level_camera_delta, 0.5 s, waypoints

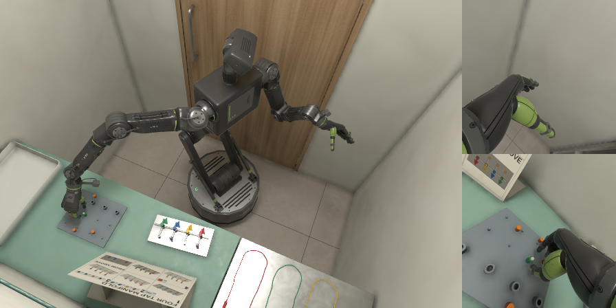R -631 1485 550, 0 100 -1, -25 -1 -97, 18, tips 15 24 124, 15 70 125, 6 43 74, -10 40 66, -22 39 60. L 577 1359 852, 34 49 -80, -90 -9 -43, 96, tips 15 12 123, 21 -106 124, 4 -106 125, -13 -107 122, -28 -104 102. Base. Camera 1542, 3 86 50, 100 -3 0

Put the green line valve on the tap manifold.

R501508497500500500499t500501500i499500500m500500500r500500499l501500499 L500500500 B500500500
